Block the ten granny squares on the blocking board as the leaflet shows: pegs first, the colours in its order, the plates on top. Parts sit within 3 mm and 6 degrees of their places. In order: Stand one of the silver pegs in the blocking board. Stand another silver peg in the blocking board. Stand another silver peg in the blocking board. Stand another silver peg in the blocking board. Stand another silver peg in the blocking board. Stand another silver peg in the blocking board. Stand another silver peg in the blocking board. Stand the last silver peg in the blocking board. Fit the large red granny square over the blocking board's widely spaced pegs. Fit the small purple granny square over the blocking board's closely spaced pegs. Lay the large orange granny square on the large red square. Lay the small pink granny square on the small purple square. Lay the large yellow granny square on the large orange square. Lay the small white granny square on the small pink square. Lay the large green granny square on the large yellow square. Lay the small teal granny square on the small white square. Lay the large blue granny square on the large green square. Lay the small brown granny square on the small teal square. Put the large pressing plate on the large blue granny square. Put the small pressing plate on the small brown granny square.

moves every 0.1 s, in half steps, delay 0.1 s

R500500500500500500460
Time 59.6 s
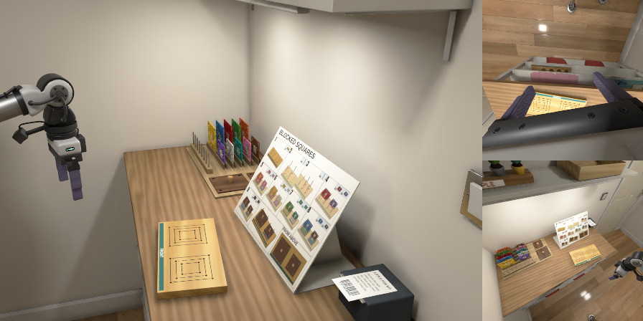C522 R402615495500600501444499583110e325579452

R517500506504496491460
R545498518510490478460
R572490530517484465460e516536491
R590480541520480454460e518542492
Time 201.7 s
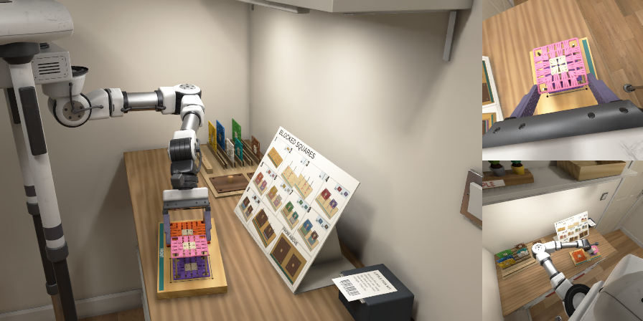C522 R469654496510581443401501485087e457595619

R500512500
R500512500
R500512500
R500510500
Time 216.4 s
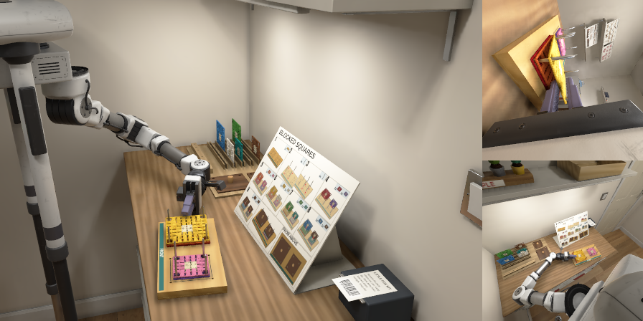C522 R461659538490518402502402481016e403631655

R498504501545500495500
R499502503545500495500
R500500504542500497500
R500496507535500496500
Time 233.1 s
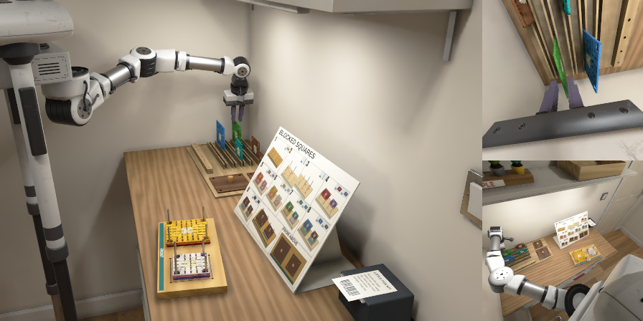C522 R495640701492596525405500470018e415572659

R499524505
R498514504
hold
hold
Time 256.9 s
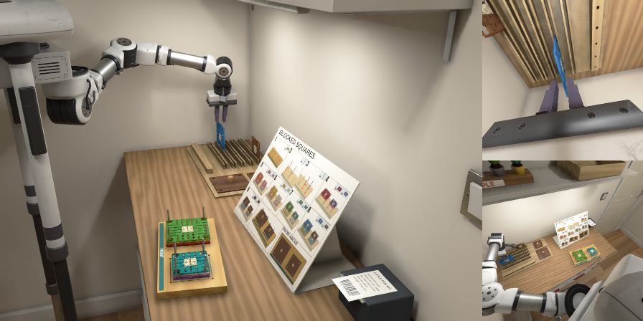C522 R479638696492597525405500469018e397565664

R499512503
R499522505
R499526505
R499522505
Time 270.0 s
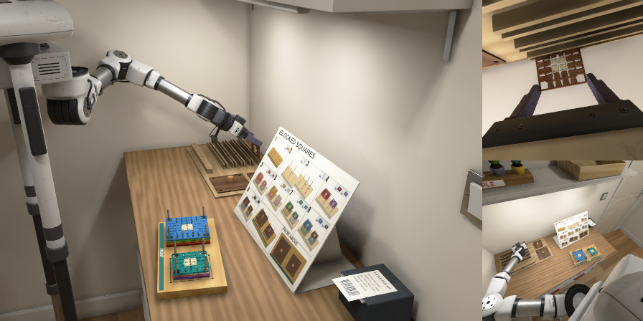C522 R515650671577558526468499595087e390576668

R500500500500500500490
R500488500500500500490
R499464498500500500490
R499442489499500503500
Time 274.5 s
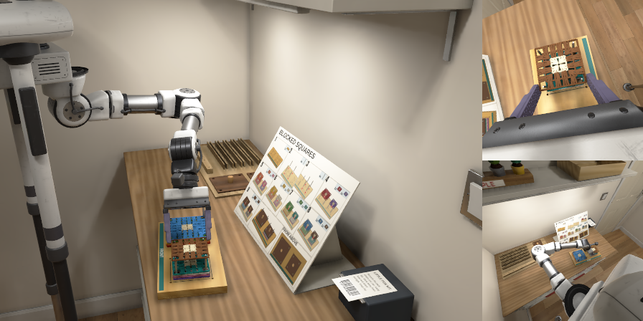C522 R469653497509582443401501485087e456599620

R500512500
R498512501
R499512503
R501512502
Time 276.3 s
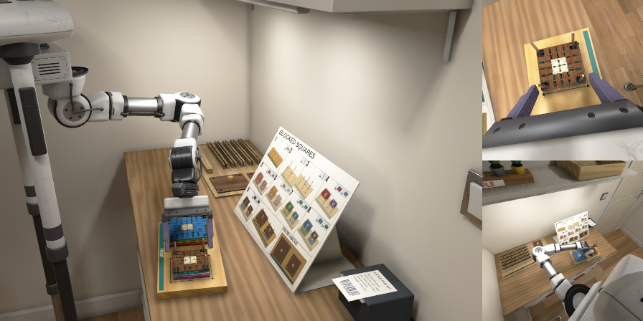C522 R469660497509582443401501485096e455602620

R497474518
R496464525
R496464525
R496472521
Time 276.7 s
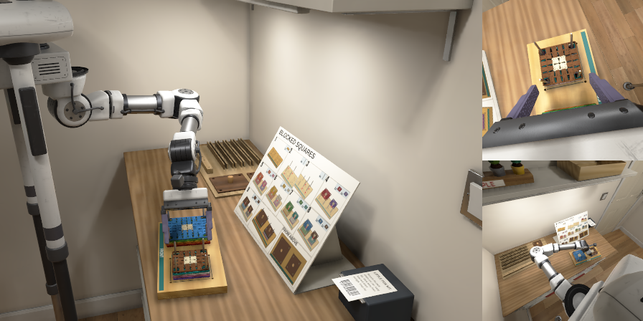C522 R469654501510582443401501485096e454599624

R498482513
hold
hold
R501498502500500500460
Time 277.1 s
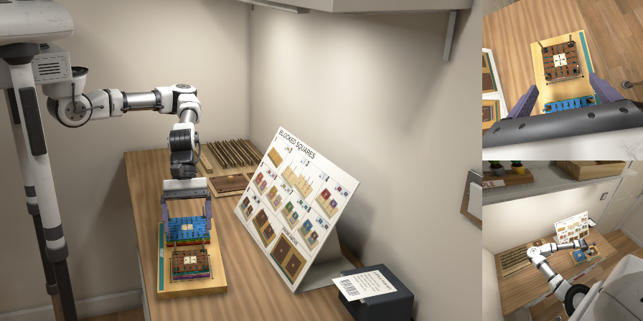C522 R468650504510582443401501485096e452597627

R504484519500500500460
R509472543501500502460
R516476576505500501500
R523488604514498504460
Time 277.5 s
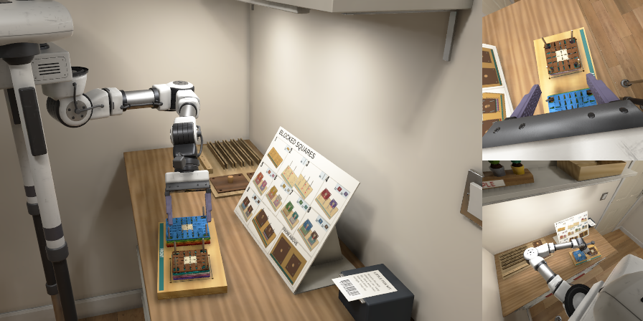C522 R469646511509582444401500485079e450595631

R528500618517488509468
R528508622518478515500
R527516623519468521500
R527520623521458525500
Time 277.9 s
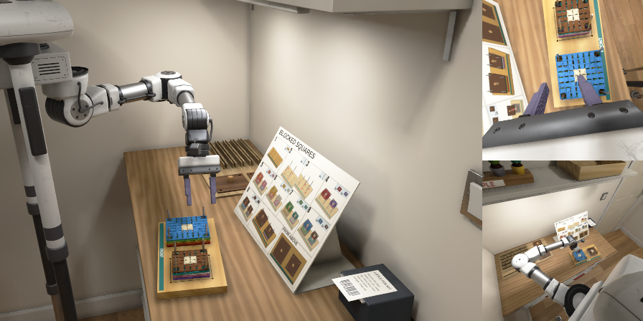C522 R475647536508589455404495473048e439589644

R527522623521448525500
R527524623521442525500
R527524623521436525500
R527522623520432523500
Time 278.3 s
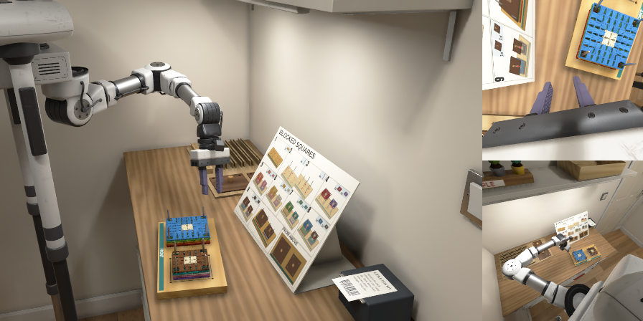C522 R481651563505596471424485437040e429583652

R525522624520430519500
R525522624521426516500
R525520624520424514500e476482511
R524518622519424512500
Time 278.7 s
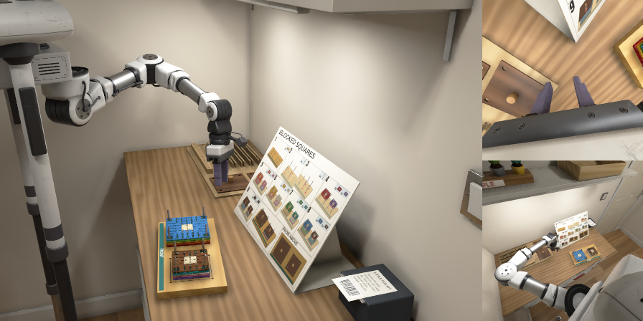C522 R486656590502599488471489405040e422577656

R522516612517428509500
R520512599514436504500
R515512574510452501500
R511510547504470500500
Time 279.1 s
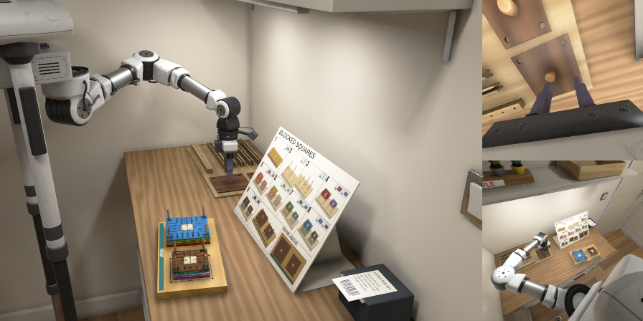C522 R490659613500600499521499402040e417575658

R507506524502484499500
R502502508
hold
hold
R499514498
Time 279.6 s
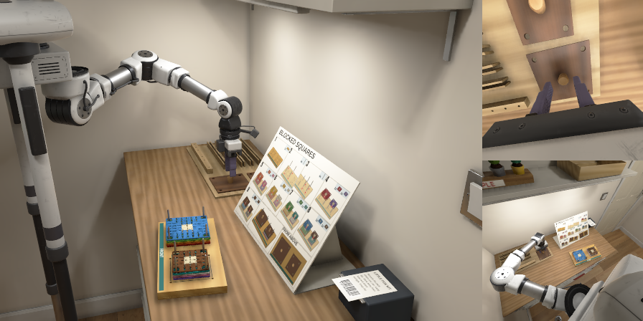C522 R491661617500600500532500405040e416575659

R500530500501502502500
R500534500
R500530500
R500518500
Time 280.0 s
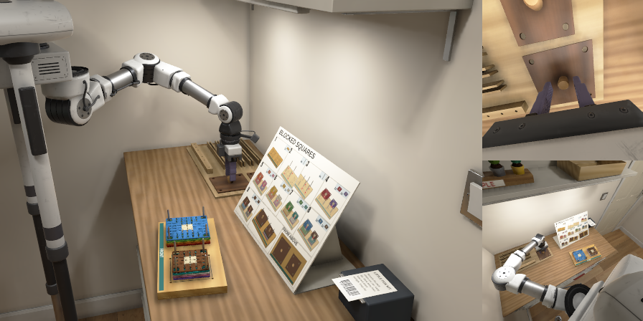C522 R491665617499600500531501405040e418577659

hold
hold
hold
R499500498500500500460
hold
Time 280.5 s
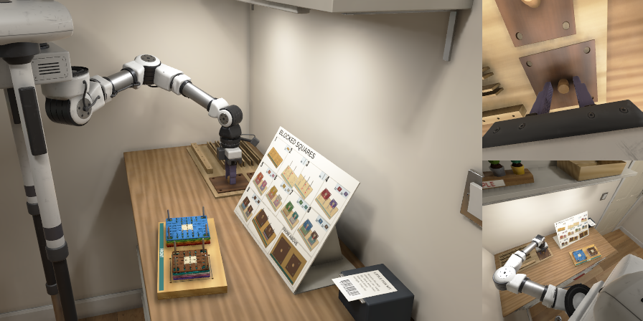C522 R491668617500600500531501405040e418579659

hold
hold
hold
hold
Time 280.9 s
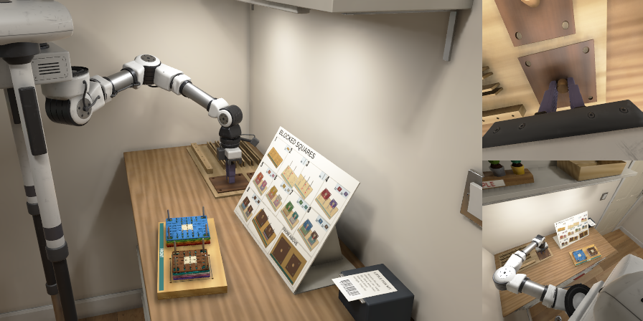C522 R491668617500600500531501405020e418579659

R498486497
R496462489
R486442467
R473434437
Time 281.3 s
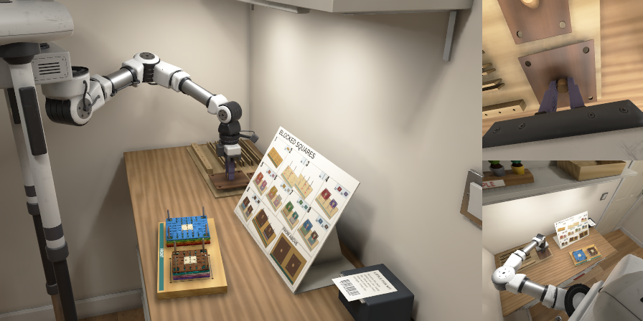C522 R491662615500600500531500405020e417576659

R464440412
R459452397
R460464389
R460472387500502500500
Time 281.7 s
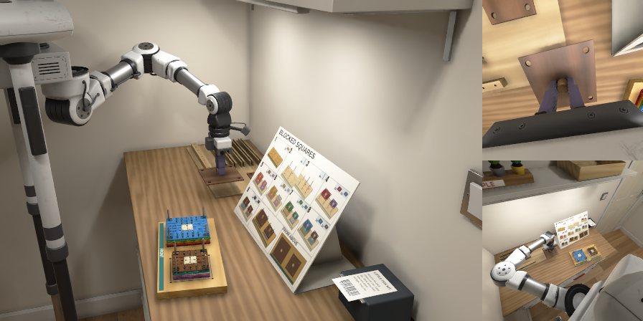C522 R483651596500600501531501405020e419568656

R461480384498504501500
R463486383498506501500
R465490382500510500500
R468492380500512500500e570502437
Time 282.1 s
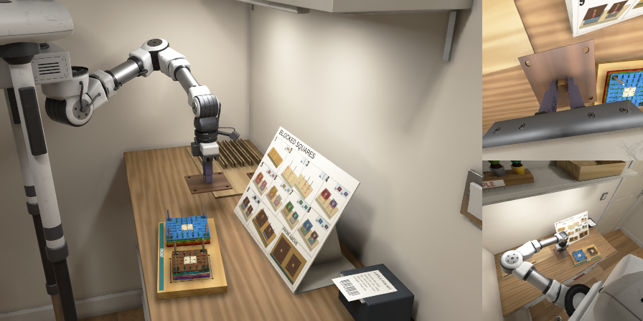C522 R475647571500600501527500404020e430563647

R471496381498512501500
R473498380498510501500
R474500386500510500500
R476502394500508500500
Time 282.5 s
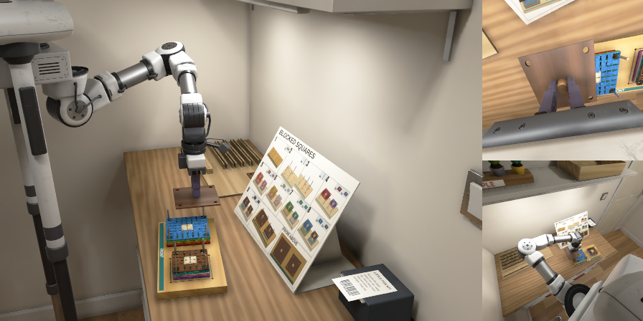C522 R468646545500600501519501402020e445564631

R481504414
R486508439498502501500
R492508466
R499504487
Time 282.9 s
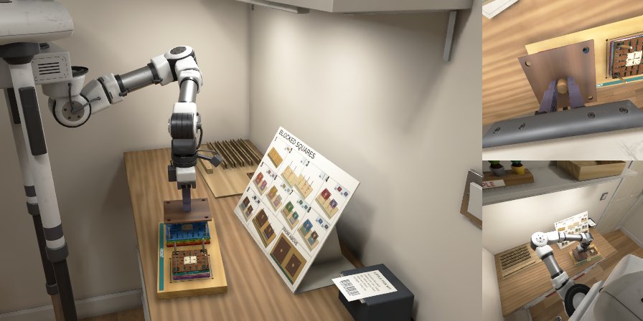C522 R465647528499600501516501401020e455565615

R501502497
hold
hold
R500502500
R501506497
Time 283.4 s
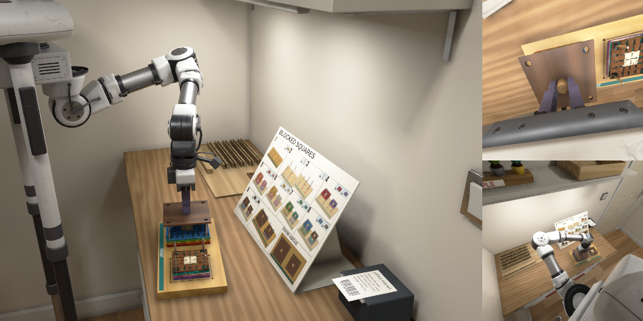C522 R465648527499600500516500401020e456565613

R501510497502500499500
R500510500
R500510500
R500512500
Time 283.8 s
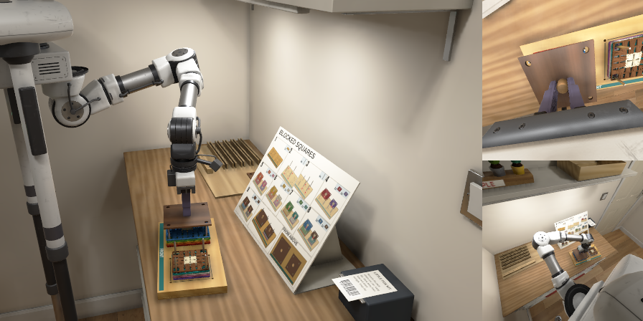C522 R465649527500600501516501401020e456566612

R500512500
R500510500
R500510500
R498512501
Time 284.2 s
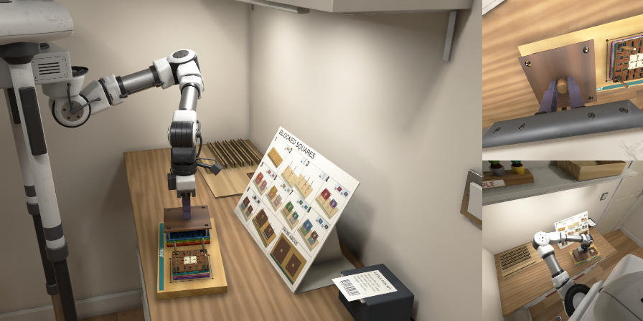C522 R465652527500600501516501401020e457567612

R498512501
R500510500
R500510500
R500512500
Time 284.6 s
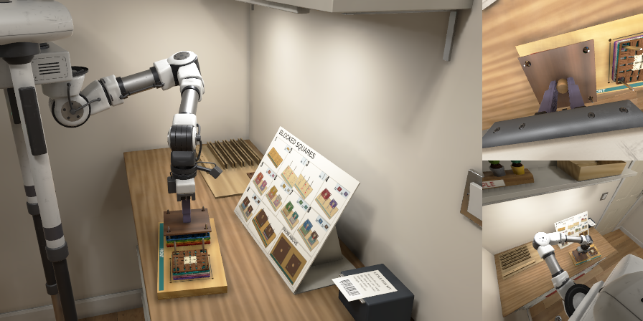C522 R465654527500600501516501401020e457568612

R500512500
R501510502
R501510502
R500510500
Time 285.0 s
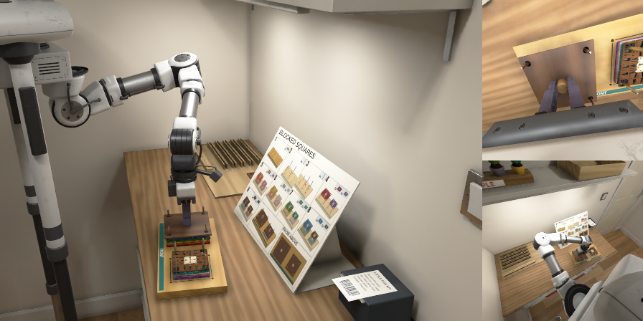C522 R465657527500600501516501401020e458570611

R500506500
R500500500
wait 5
R500500500500500500520
hold
hold
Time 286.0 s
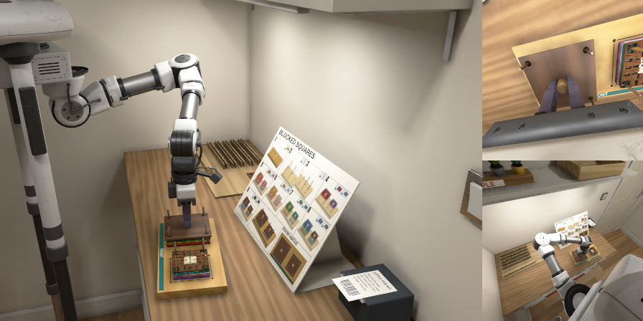C522 R465658527500600501516501401020e458570611

hold
hold
hold
R500496500
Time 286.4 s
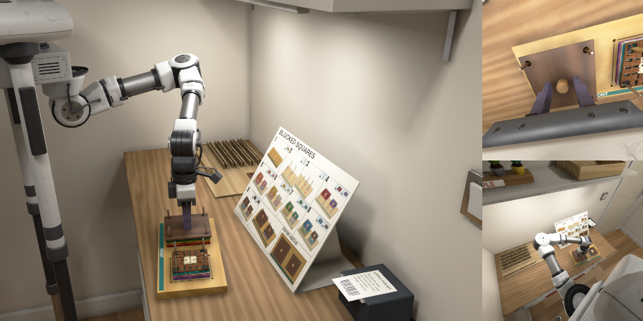C522 R465658527500600501516501401040e458570611

R500476500
R501450502
R507436512500502500500
R516434528500506500500
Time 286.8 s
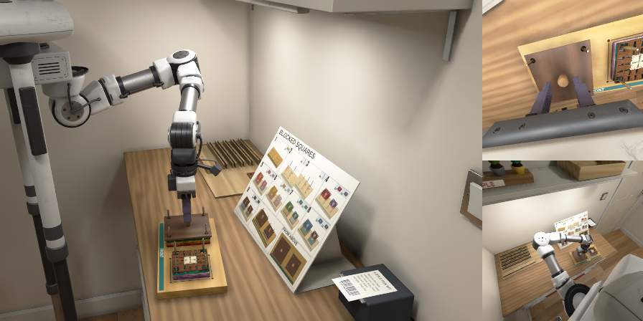C522 R465651527500600501516501401040e457567612

R531450558499526503500
R546470584499552503500
R550492596498572501500
R546504593498584501500
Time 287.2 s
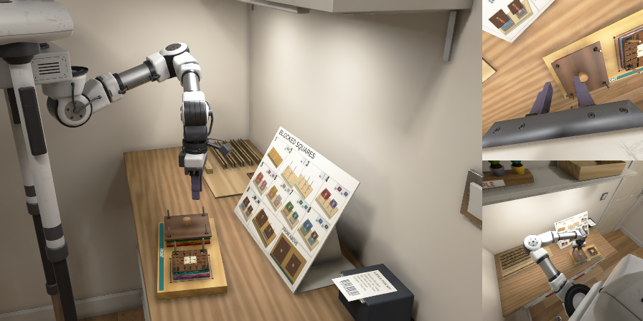C522 R472641541499600500489500401040e450564624

R543510588498590501500
R542514585498592501500
R540516581498590501500
R540516581497590499500
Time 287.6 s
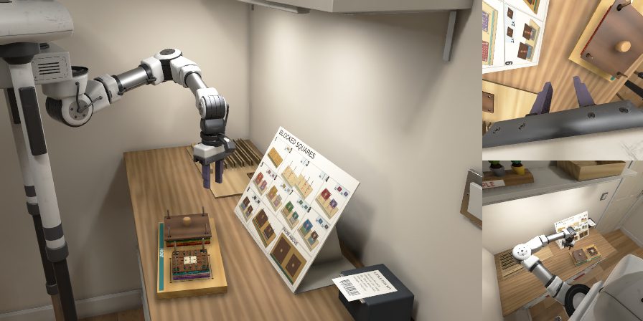C522 R482644560498600500430498429040e442570638

R540518581497592499500
R539518579497592499500
R540518578497590499500
R540520578499590498500
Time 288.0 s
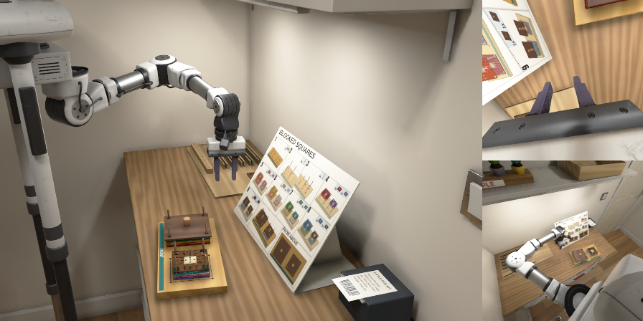C522 R490648578498600499401497488040e435576646

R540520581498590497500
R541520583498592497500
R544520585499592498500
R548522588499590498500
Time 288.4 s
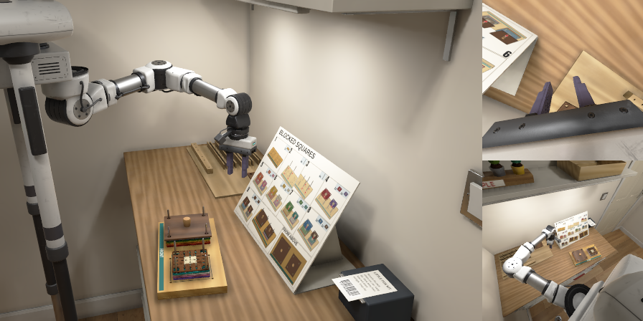C522 R499652596498600499415499553040e430582651

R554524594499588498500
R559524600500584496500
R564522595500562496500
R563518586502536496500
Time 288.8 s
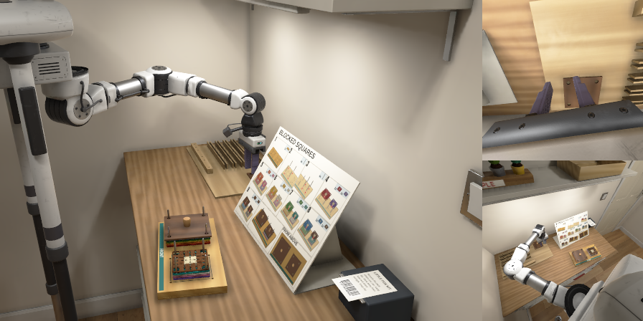C522 R511657616498600499462500593040e429587652

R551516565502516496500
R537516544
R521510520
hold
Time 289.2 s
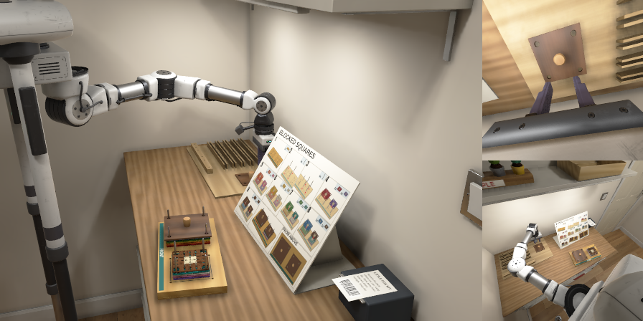C522 R520661629499600499473500596040e433590649

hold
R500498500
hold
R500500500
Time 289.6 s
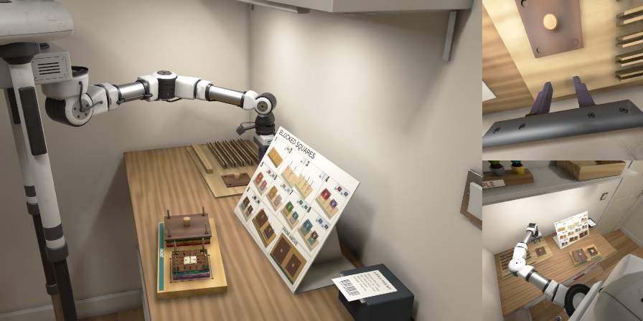C522 R521661629500600500472500596040e434590649

R497500499
R479500496
R456498491
R434494485
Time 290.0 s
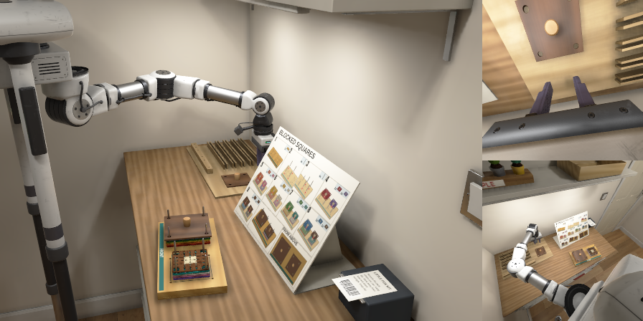C522 R518661629500600500472500596040e432590650

R421492478500502500500
R431498480
R451506487
R474508494
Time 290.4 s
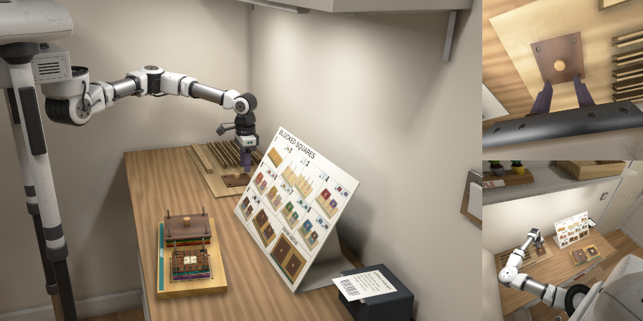C522 R503660625501600500473500596040e421588658

hold
hold
hold
R485496495
R473494493502502499500
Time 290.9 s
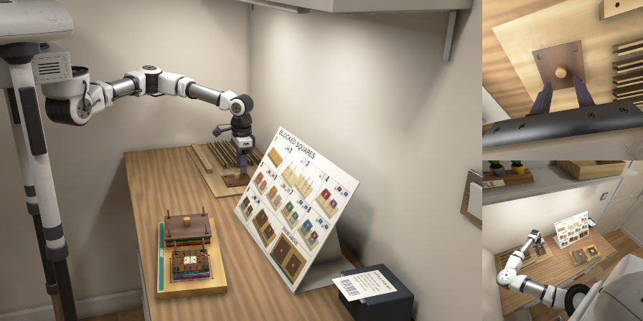C522 R501661624500600500473500596040e419588659

R479496496
hold
R500500500
hold
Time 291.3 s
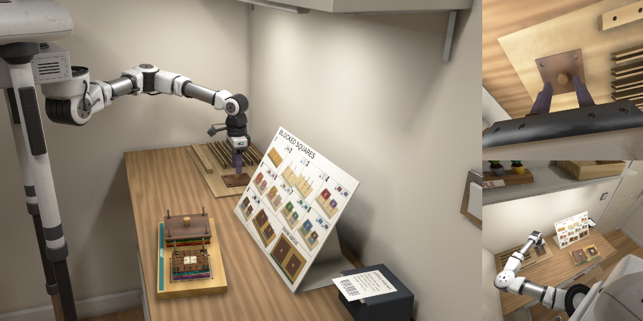C522 R497660623501600501474499597040e416587660

R500502500
R500516500
R500530500
R500536500
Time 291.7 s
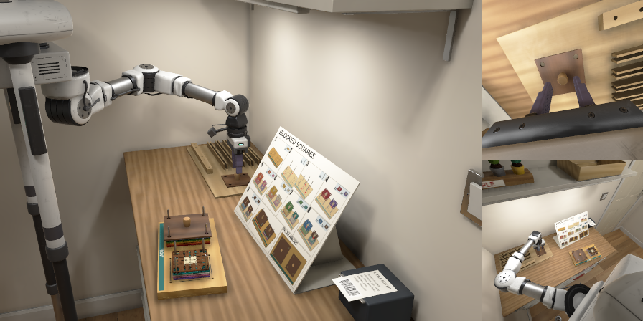C522 R497661623501600501474499597040e416587660

R500534500
R500522500
hold
hold
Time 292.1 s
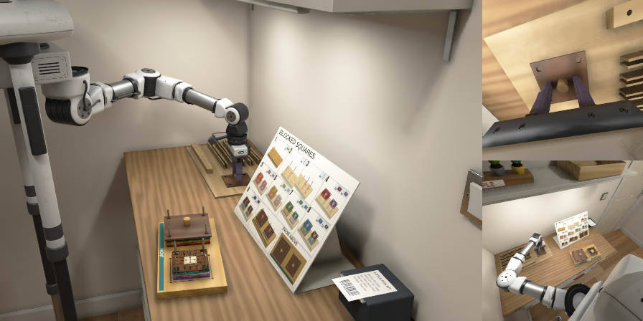C522 R497668623500600501474499597040e417591660

hold
R500500500503500501460
hold
R500500500500500500500
hold
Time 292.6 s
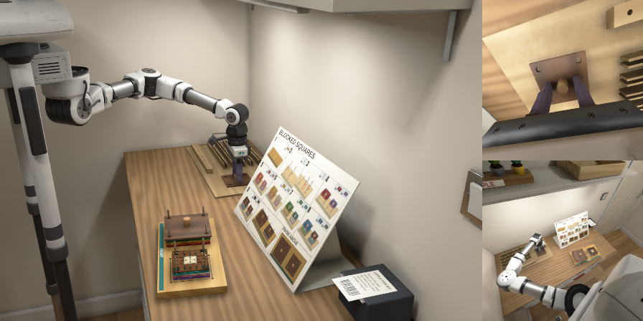C522 R497668623500600502474498597040e418590660

hold
hold
R498484497
R496460489
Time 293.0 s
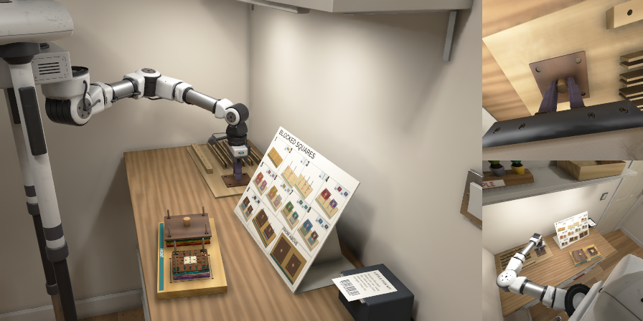C522 R497668623500600501474499597020e417590660

R488440468497502502500
R478434434495502503500
R470444407495502503500
R464458389497504502500
